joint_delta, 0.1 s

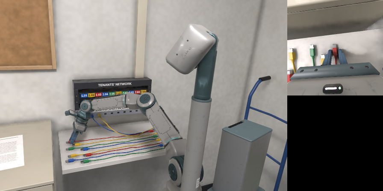R joints 17 62 59 69 -35 55 -41, 717 212 15, 13 41 -90, 95 -31 0, 22. Torso joints 374. Base. Camera -416 627 660, 74 -61 -30, -62 -78 5

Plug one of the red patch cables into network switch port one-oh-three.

R498503500496500503494478 B500500500
